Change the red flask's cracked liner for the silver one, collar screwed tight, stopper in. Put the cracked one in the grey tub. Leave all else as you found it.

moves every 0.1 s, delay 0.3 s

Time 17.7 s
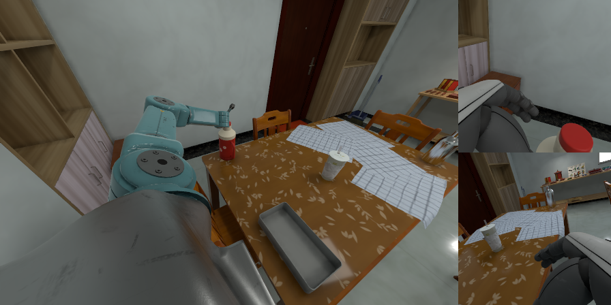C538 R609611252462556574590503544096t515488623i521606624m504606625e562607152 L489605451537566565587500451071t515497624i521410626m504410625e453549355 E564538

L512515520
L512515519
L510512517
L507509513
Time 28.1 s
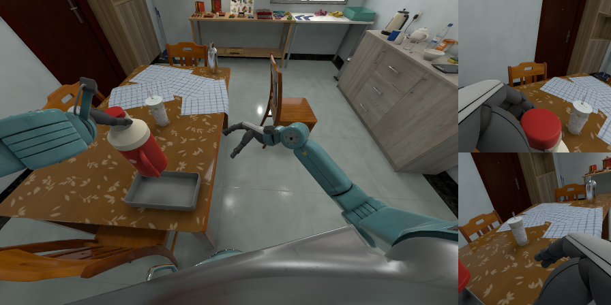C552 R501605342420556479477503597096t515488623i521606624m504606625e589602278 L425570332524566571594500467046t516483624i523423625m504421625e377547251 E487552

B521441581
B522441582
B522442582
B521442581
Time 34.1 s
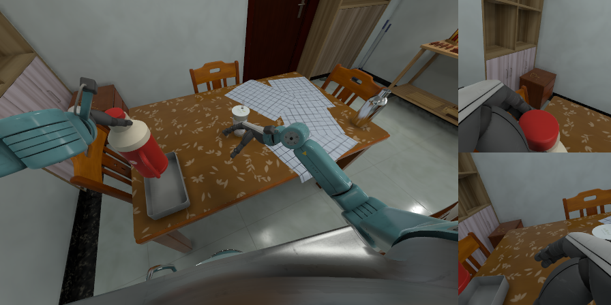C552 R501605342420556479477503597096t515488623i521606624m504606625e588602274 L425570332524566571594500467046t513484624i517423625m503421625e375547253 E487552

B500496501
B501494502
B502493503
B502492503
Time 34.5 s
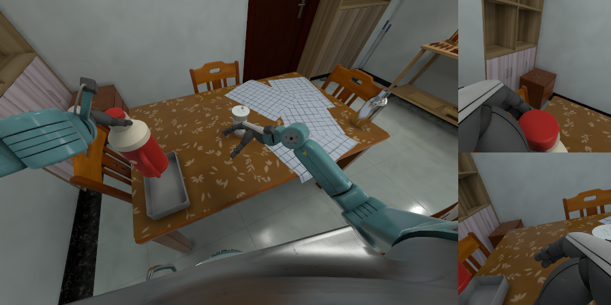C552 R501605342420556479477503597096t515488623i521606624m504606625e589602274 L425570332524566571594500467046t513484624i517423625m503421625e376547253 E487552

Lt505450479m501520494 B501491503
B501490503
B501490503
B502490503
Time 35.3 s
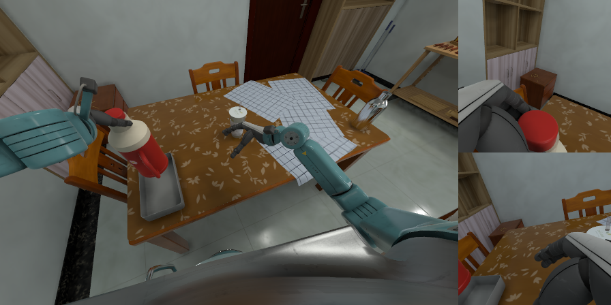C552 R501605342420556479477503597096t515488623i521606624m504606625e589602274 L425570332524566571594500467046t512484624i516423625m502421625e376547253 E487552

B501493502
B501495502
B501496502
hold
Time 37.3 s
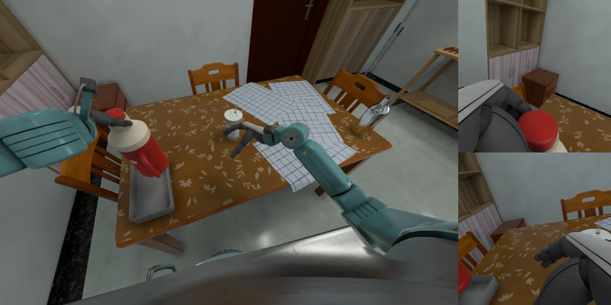C552 R501605342420556479477503597096t515488623i521606624m504606625e589602274 L425570332524566571594500467046t511484624i516423625m501421625e376547253 E487552

B501493502
B501495502
B501496501
hold
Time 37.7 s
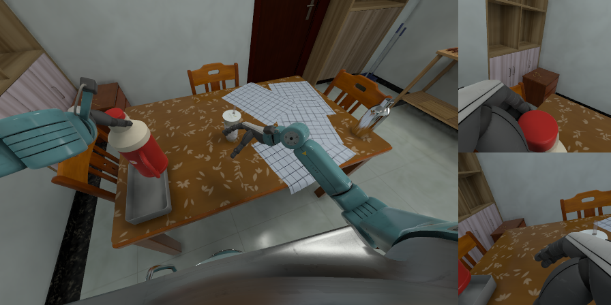C552 R501605342420556479477503597096t515488623i521606624m504606625e589602274 L425570332524566571594500467046t511484624i516423625m501421625e376547253 E487552

hold
B500499501
B500498501
B500496501
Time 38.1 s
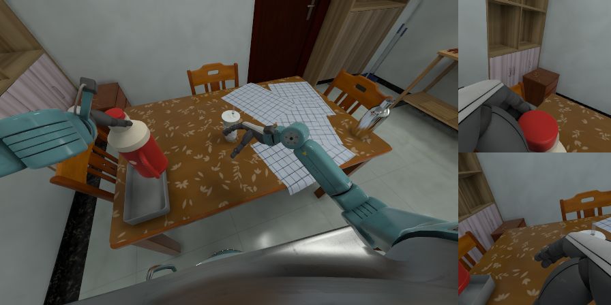C552 R501605342420556479477503597096t515488623i521606624m504606625e588602273 L425570332524566571594500467046t511484624i516423625m501421625e375547253 E487552

B501495502
B501493503
B501492503
B502492503
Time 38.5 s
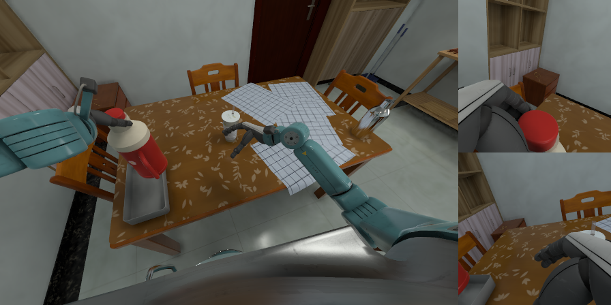C552 R501605342420556479477503597096t515488623i521606624m504606625e589602274 L425570332524566571594500467046t511484624i516423625m501421625e376547253 E487552

B502491503
B502490503
B501490503
B501490503
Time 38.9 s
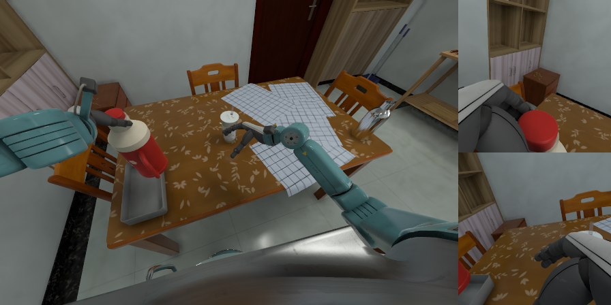C552 R501605342420556479477503597096t515488623i521606624m504606625e589602274 L425570332524566571594500467046t511484624i516423625m501421625e376547253 E487552

B502491503
B502491503
L500499500 B501491503
B501492503
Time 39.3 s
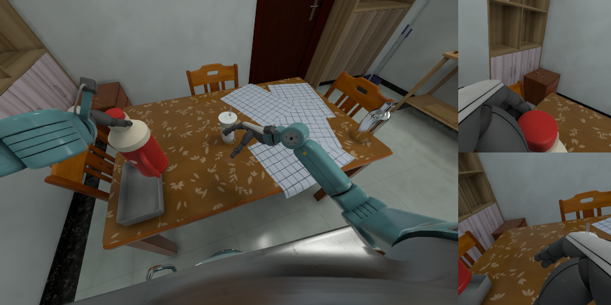C552 R501605342420556479477503597096t515488623i521606624m504606625e589602274 L425570332524566571594500467046t511484624i516423625m501421625e376547253 E487552

Lt508450478i504536488m502520493 B501494503
B501495502
B501496501
Li497531490 B501497501
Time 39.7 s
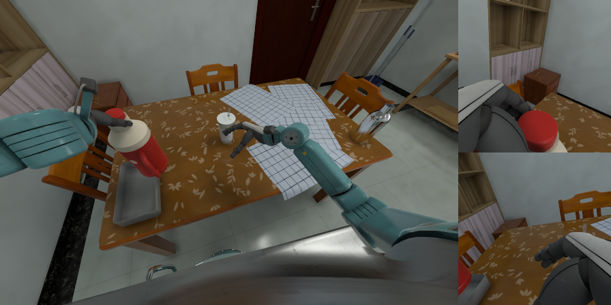C552 R501605342420556479477503597096t515488623i521606624m504606625e588602274 L425570332524566571594500467046t511483624i517423625m501421625e375547253 E487552

Lt511449479i495529491
hold
B500498500
Lt512450478i497531489 B500496501
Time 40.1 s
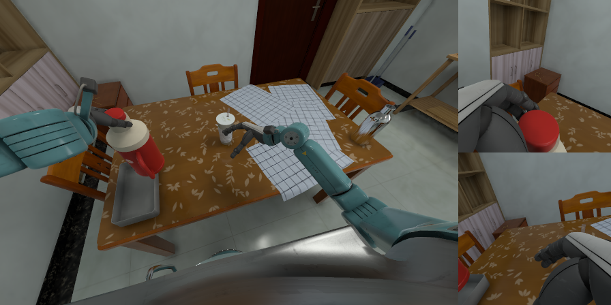C552 R501605342420556479477503597096t515488623i521606624m504606625e588602274 L425570332524566571594500467045t509483624i525426626m503421625e375547253 E487552

B501495502
B501494503
B501492503
B501491503
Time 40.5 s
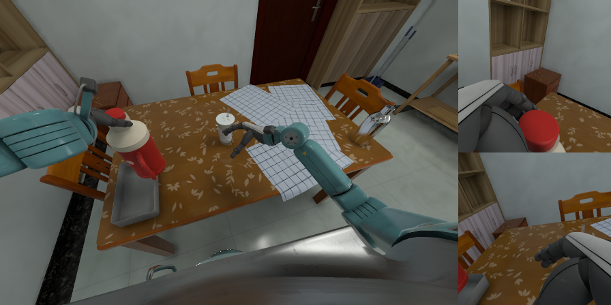C552 R501605342420556479477503597096t515488623i521606624m504606625e589602274 L425570332524566571594500467046t511484624i523424626m502421625e375547253 E487552

B502491503
B502490503
B502490503
Lt509450478i498533489 B501490503
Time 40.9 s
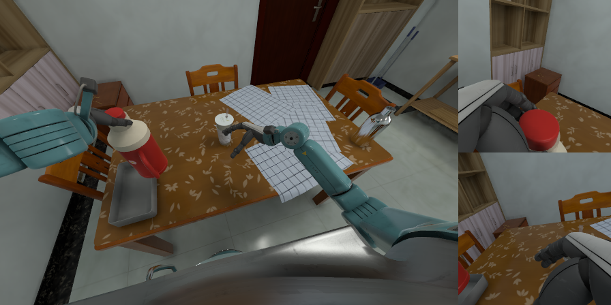C552 R501605342420556479477503597096t515488623i521606624m504606625e589602274 L425570332524566571594500467046t513483624i522424626m502421625e376547253 E487552

B501491504
B502491504
B502492503
B501493502
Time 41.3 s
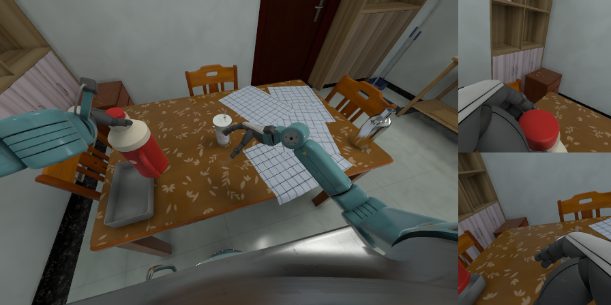C552 R501605342420556479477503597096t515488623i521606624m504606625e589602274 L425570332524566571594500467046t514483624i523424626m502421625e376547253 E487552

B501494502
B501495502
B500496501
hold
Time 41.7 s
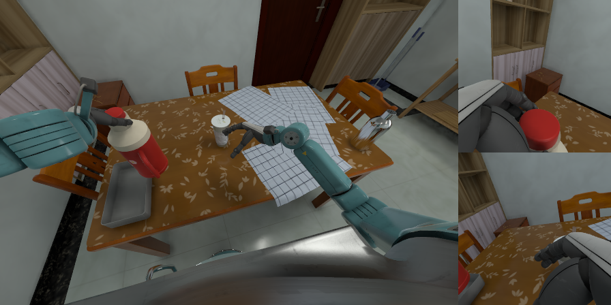C552 R501605342420556479477503597096t515488623i521606624m504606625e589602274 L425570332524566571594500467046t515483624i524424626m502421625e376547253 E487552

hold
B501499501
B501497501
B501495501
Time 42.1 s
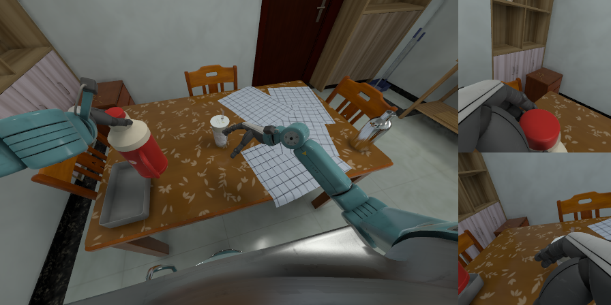C552 R501605342420556479477503597096t515488623i521606624m504606625e588602274 L425570332524566571594500467046t515483624i524424626m502422625e375547253 E487552

B501494502
B501493503
B501492503
B501491503
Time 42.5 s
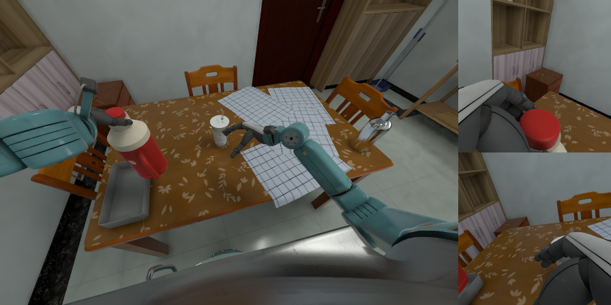C552 R501605342420556479477503597096t515488623i521606624m504606625e589602274 L425570332524566571594500467046t515484624i524424626m502422625e376547253 E487552

Lt509449478i496534488m502520494 B502491503
B502490503
B502490504
B501490504
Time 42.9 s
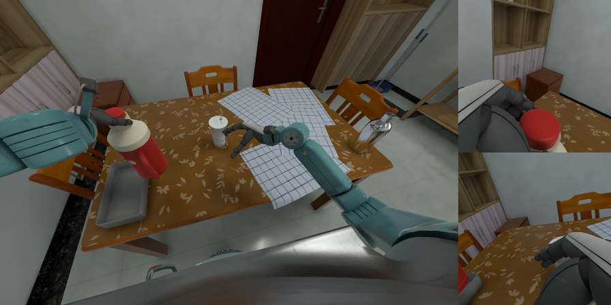C552 R501605342420556479477503597096t515488623i521606624m504606625e589602274 L425570332524566571594500467046t515484624i524424626m502422625e376547253 E487552

B501491503
B502492503
Lt504449478m503518494 B502492503
B501493502
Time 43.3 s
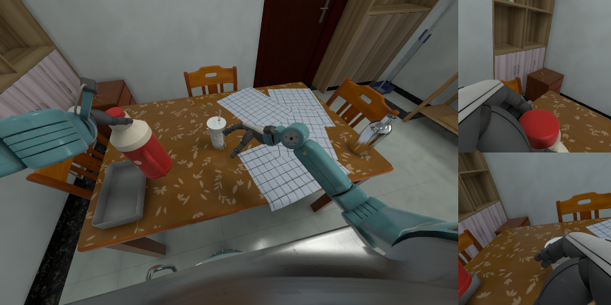C552 R501605342420556479477503597096t515488623i521606624m504606625e589602274 L425570332524566571594500467045t519484624i518424625m501423625e376547253 E487552

B501494502
Lt503449478 B501496501
L499499500500501499500 B500498501
L499499500
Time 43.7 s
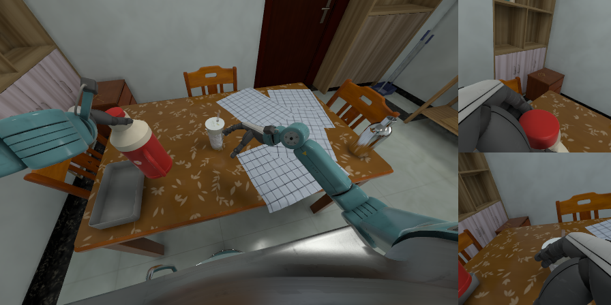C552 R501605342420556479477503597096t515488623i521606624m504606625e589602274 L425570332524566571594501467045t518484624i518424625m501423625e375547253 E487552

B500499500
Lt503449478 B500498500
B501496501
B501495502
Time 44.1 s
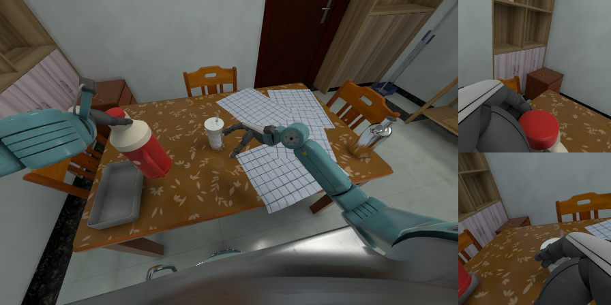C552 R501605342420556479477503597096t515488623i521606624m504606625e589602274 L425570332525566571594500466045t516484624i518424625m501423625e375547253 E487552

B501494503
B501493503
B501491503
B502491503
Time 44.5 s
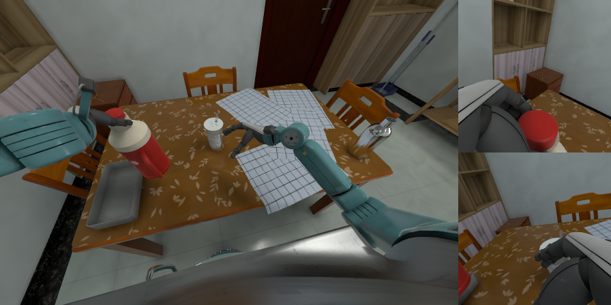C552 R501605342420556479477503597096t515488623i521606624m504606625e589602274 L425570332525566571594500466046t513484624i518424625m501422625e375547252 E487552

B502490503
B502490503
B501490503
L501498499 B501490503
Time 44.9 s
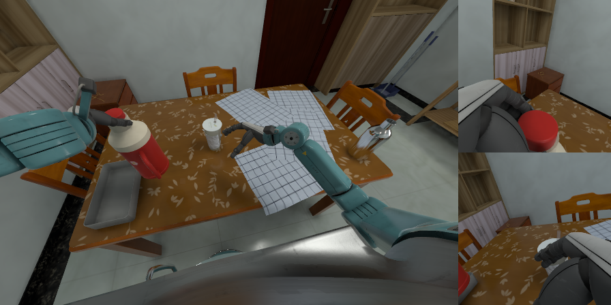C552 R501605342420556479477503597096t515488623i521606624m504606625e589602274 L425570332525566571594500466046t513484624i518424625m501422625e375547253 E487552

B502491504
B502491504
B501492503
B501493502
